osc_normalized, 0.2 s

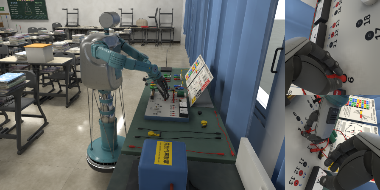R 533 -207 188, 44 -11 -89, 25 97 0, 18, tips 15 30 124, 24 64 125, 7 63 126. L 529 -70 62, 23 20 -95, -71 71 -2, 4, tips 12 -37 124, 24 -52 124, 6 -58 125. Base. Camera 553 -1674 759, -12 91 -39, 99 13 0

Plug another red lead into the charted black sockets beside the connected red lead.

[0.000, 0.000, 0.000, 0.000, 0.000, 0.000, 0.62, 0.000, 0.000, 0.000, 0.000, 0.000, 0.000, 0.000, 0.000, 0.000, 0.006, -0.007, 0.020, 0.000, 0.000, 0.000, 0.87, -0.002, 0.009, 0.001, 0.002, -0.013, -0.001, -0.001, -0.016, 0.007, 0.000, 0.000, 0.000]
